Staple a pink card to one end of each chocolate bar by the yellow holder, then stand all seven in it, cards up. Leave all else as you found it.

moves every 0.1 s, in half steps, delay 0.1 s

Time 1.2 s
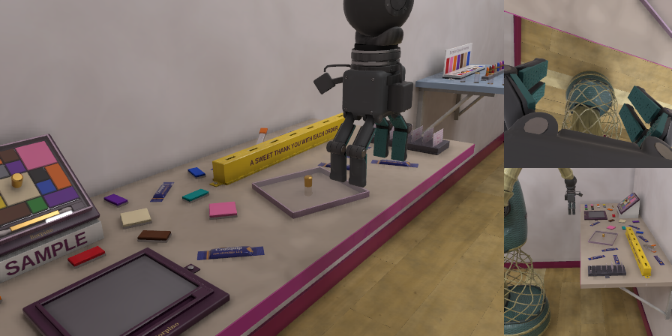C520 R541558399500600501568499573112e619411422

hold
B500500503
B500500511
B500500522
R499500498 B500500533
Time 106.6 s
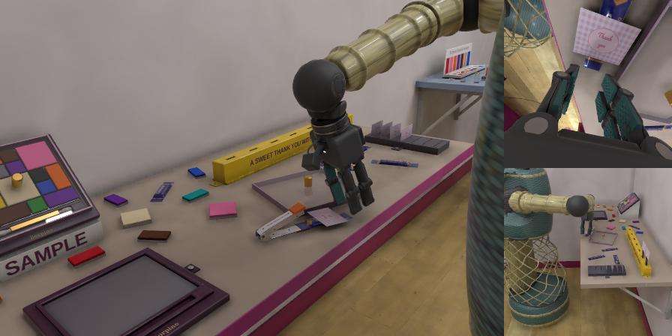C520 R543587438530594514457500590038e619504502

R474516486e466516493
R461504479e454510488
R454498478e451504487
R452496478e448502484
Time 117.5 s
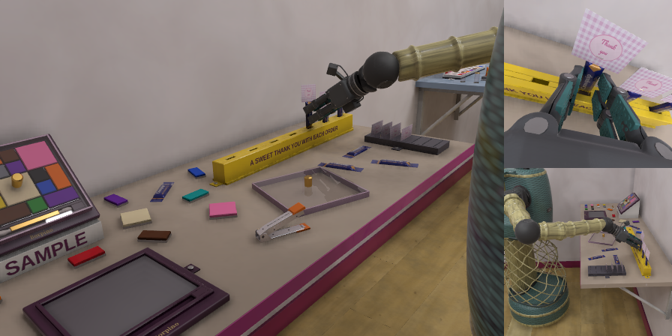C520 R540572547439555557568499573026e693518497

R500530500
R500520500
R499518503499500498512
hold
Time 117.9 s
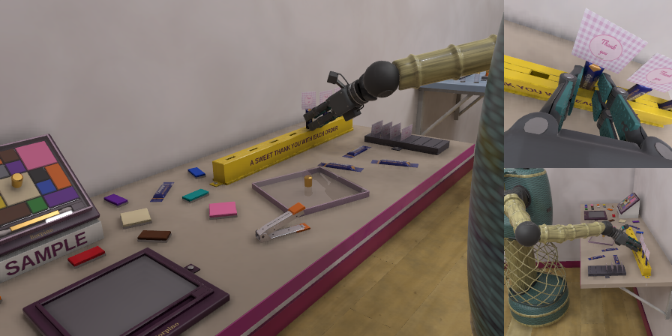C520 R540577546439555557568500573026e693521496

hold
R495508504500502500500
hold
hold
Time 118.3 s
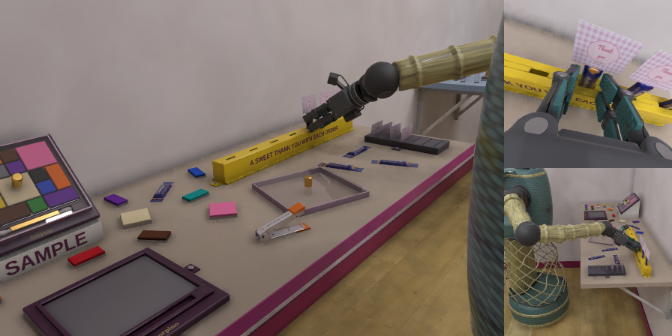C520 R540577546439555558569499573037e693521496

R499506503
R511494490
R526480472499500498500
R531470455493498492500
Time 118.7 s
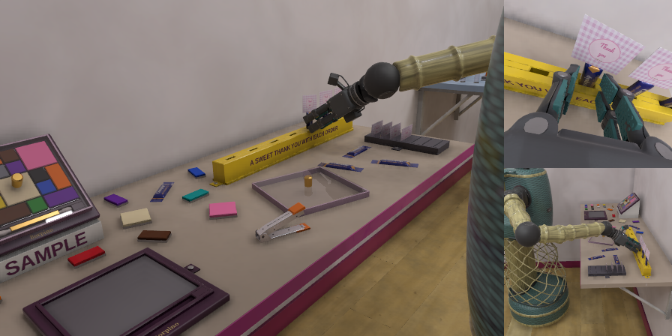C520 R541577545440555557569499573038e694520496

R527474444486496484503e520458491
R513490439478492472503
R506504432470490462500
R503508427466488457500
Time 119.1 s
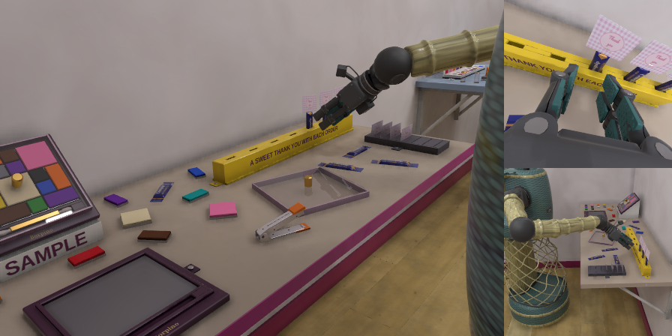C520 R547573534445567550566498575041e697512494

R502516421465488453500e438440517
R503520423465488453500e426456519
R501524423463488454500e424466520
R499528424465488455500e418478520
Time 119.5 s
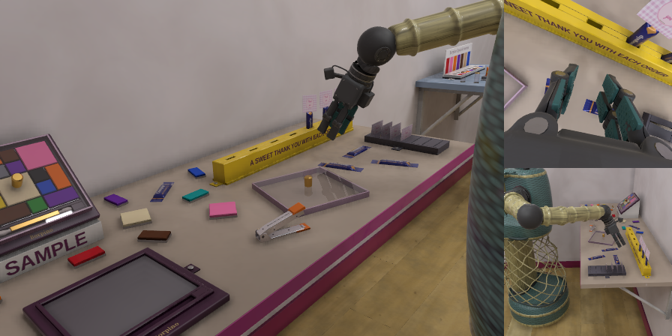C520 R548576519467590527559497581041e686499498

R501528428468488456500
R502524444473490465500
R502516461481494477500
R502508480490498489500
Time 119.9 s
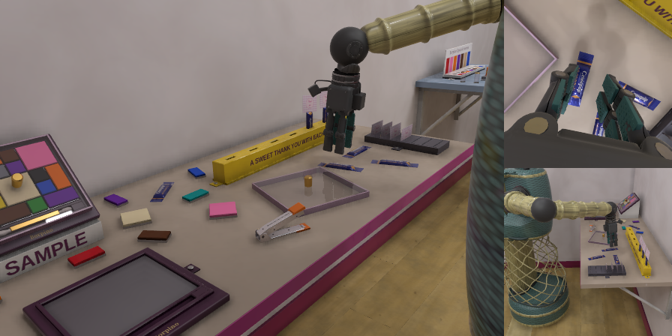C520 R549582504496600503551499586041e668495502

R500502494496500495500
hold
hold
R501520497
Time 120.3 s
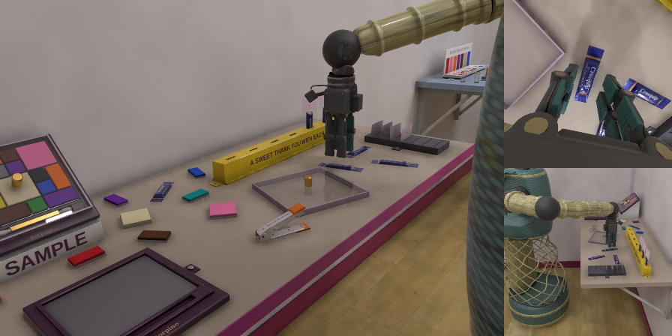C520 R549583502500600500551500586041e667495502

R504540494e499526504
R503546497
R502536499
R499520498
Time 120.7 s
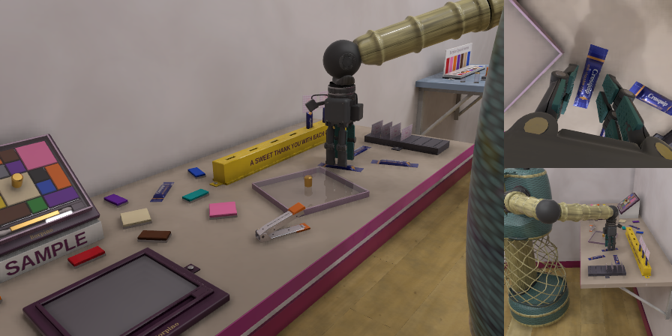C520 R550589502500600500551500586041e666499503

R499506498500498500483
hold
hold
hold
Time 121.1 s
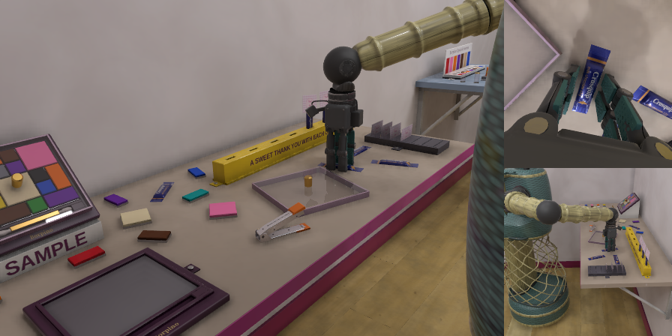C520 R550592502500600500550500586026e666500503

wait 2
R499498498
R499476496
R495454487500496500500e505478496
R489444457500480500500e499474496
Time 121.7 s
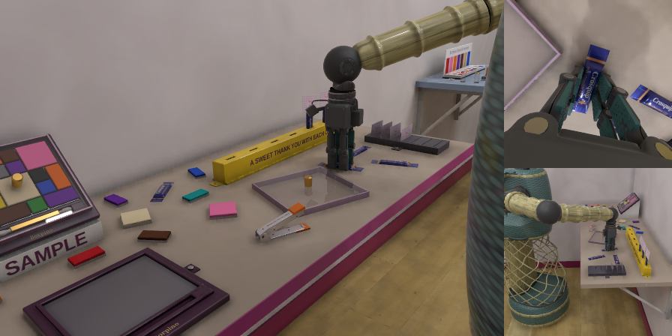C520 R550590502500600500550500586026e666499502

R483450421500466500500e482476498
R477462396500456500500e470478500
R473474384500450500500e458482502
R476488388500450500500e454490503
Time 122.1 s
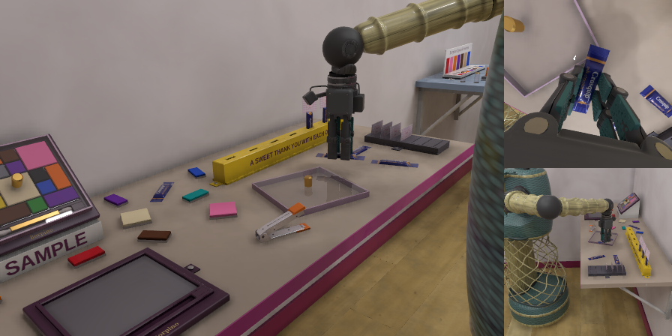C520 R546579484500600500525500597026e661492502

R477496396500454500500e453492504
R482500424497468499500e456498502
R487502445497476499500e469500502
R486504441498474501500e465502502
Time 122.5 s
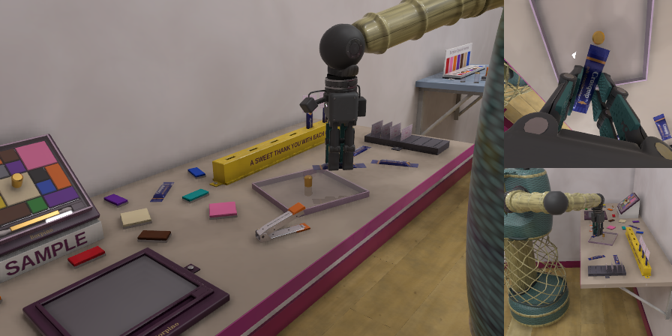C520 R542578464501600500496500600026e652491503

R483508421500466500500e450504502
R476520400500458500500e429506501
R475532396498456501500e420516500
R482536424498466501500e437522501
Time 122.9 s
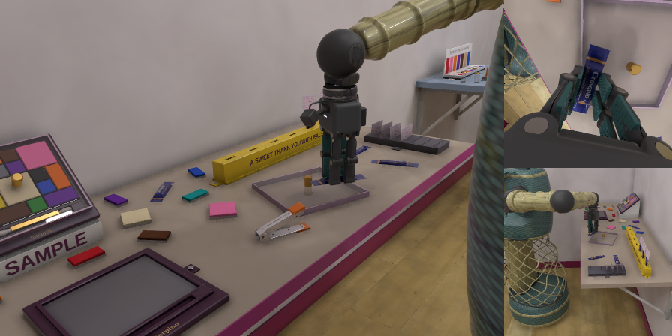C520 R538581449500600500473500596026e642492503

R491536455500480500500e458522502
R497522480
hold
R500500500498500501500
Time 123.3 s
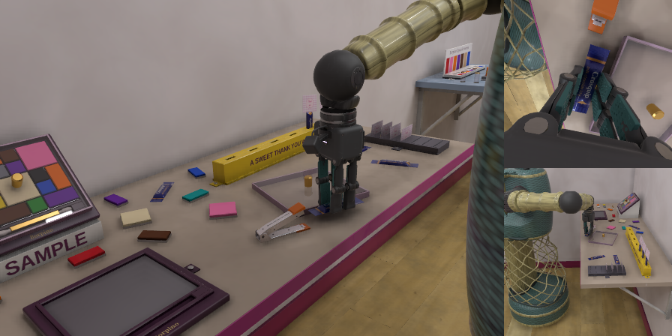C520 R536587437500600500457500590026e632496503

hold
hold
R492506490499500504500
R484512478497500510500
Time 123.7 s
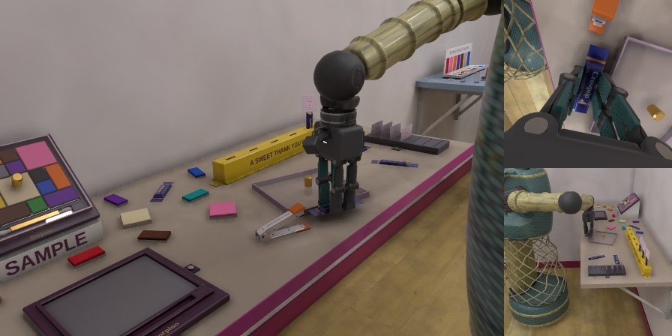C520 R536588437500600499457500590026e632496503

R478516474496500508500
R476514479498500505500e474516498
R475510483e472516497
R481506488e478510499
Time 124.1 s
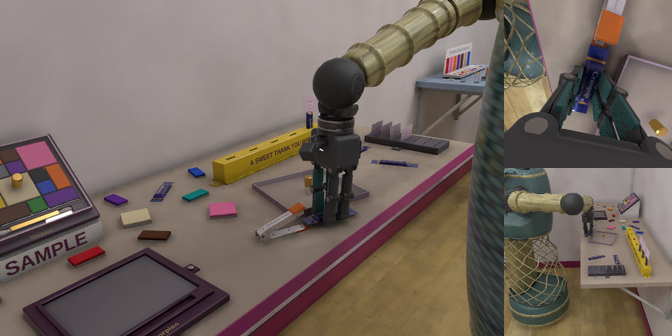C520 R532590433495600498457500590026e628499503

R490502495e487504498
R495500498500500500512
R499500498
R500500500
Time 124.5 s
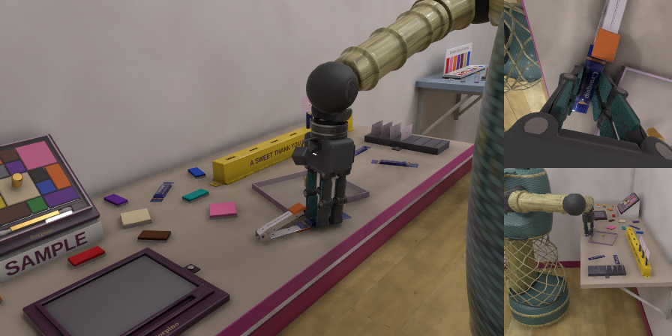C520 R529591431495600497457500590026e625500503

hold
hold
hold
R500496500
R500476500
